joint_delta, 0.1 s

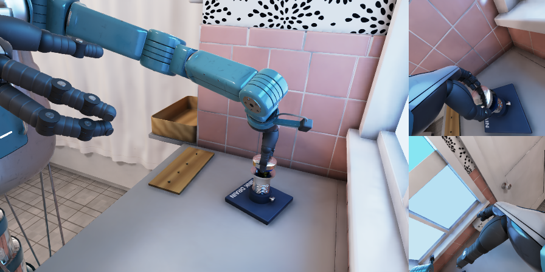R joints 40 -6 -31 134 -8 -109 112, 476 -20 395, 57 75 -33, 67 -66 -34, 96, tips 15 -12 123, 21 106 124, 4 106 125. L joints 74 26 -72 50 38 -102 117, 585 376 128, 0 0 -100, 13 -99 0, 58, tips 15 -10 124, 24 -83 125, 6 -83 125. Torso joints 372. Base. Camera 695 -228 469, -38 82 -43, 90 43 3

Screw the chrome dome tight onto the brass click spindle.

L499504499506499504494494t500499500i500505500m500505500 B500500500
